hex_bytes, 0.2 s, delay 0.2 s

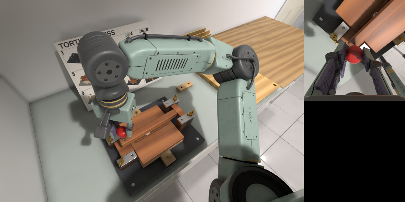R -77 392 205, 0 100 0, 98 0 -19, 31. Base. Camera 1444, 2 78 63, 100 -3 0

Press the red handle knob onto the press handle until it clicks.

8017FF858800800800FFF800800800
